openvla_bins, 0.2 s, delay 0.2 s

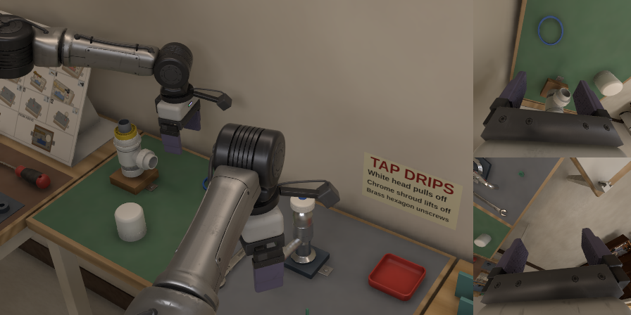R 27 135 976, 6 80 60, 29 56 -78, 94. L -116 -47 1521, 6 80 60, -38 57 -73, 82. Base. Camera 1003, -6 -80 -60

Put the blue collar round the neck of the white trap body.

128 128 128 128 128 128 255 143 147 139 130 139 136 223 128 128 128
